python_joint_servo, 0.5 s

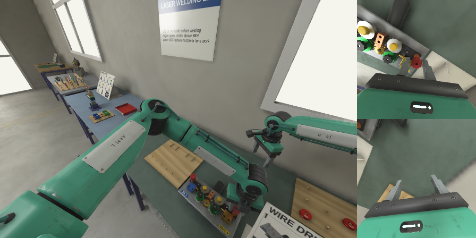R joints 103 40 -115 90 -80 74 -65, 647 -248 191, 0 0 -100, 93 37 0, 78. L joints 94 -5 -112 97 92 -67 -85, 424 -141 104, -1 0 -100, -10 -99 0, 35. Torso joints 735. Base. Camera 142 21 686, 81 22 -55, 26 -96 0
right.servo_j([1.806, 0.691, -2.009, 1.572, -1.392, 1.290, -1.127])
right.gripper.move(0.078)
left.servo_j([1.646, -0.082, -1.959, 1.700, 1.603, -1.172, -1.482])
left.gripper.move(0.035)
torso.move(0.735)
base.move(0.000, 0.000, 0.000)

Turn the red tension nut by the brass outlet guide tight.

right.servo_j([1.804, 0.691, -2.010, 1.573, -1.394, 1.286, -1.126])
left.servo_j([1.647, -0.082, -1.965, 1.700, 1.604, -1.160, -1.197])
left.gripper.move(0.034)
torso.move(0.737)
